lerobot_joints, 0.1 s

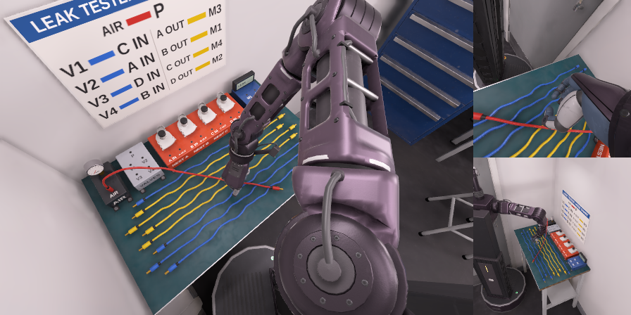R joints 61 110 -127 113 -51 24 80, 107 -391 906, -18 -10 -98, 53 83 -19, 9, tips 14 24 90, 14 55 91, 6 36 62, -8 34 55, -18 32 50. Torso joints 797. Base. Camera 168 -174 1525, -8 -44 -89, -99 10 4
{"j1.pos": 61.0, "j2.pos": 110.4, "j3.pos": -127.5, "j4.pos": 112.9, "j5.pos": -50.6, "j6.pos": 23.5, "j7.pos": 79.9, "grip.pos": 11, "thumb_x.pos": 14.1, "thumb_y.pos": 23.9, "thumb_z.pos": 89.9, "index_x.pos": 14.5, "index_y.pos": 55.3, "index_z.pos": 91.3, "middle_x.pos": 5.5, "middle_y.pos": 36.3, "middle_z.pos": 62.3, "ring_x.pos": -8.0, "ring_y.pos": 34.0, "ring_z.pos": 55.4, "little_x.pos": -17.7, "little_y.pos": 32.4, "little_z.pos": 50.2, "t1.pos": 797.1, "forward.pos": 0.0, "left.pos": 0.0, "turn_left.pos": 0.0}

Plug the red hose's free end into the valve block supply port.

{"j1.pos": 66.9, "j2.pos": 107.8, "j3.pos": -137.8, "j4.pos": 103.9, "j5.pos": -41.1, "j6.pos": 33.6, "j7.pos": 67.5, "grip.pos": 12, "thumb_x.pos": 14.1, "thumb_y.pos": 23.8, "thumb_z.pos": 89.9, "index_x.pos": 14.0, "index_y.pos": 55.2, "index_z.pos": 91.2, "middle_x.pos": 5.5, "middle_y.pos": 36.3, "middle_z.pos": 62.4, "ring_x.pos": -7.9, "ring_y.pos": 34.1, "ring_z.pos": 54.7, "little_x.pos": -17.4, "little_y.pos": 32.5, "little_z.pos": 49.7, "t1.pos": 796.7, "forward.pos": 0.0, "left.pos": 0.0, "turn_left.pos": 0.0}
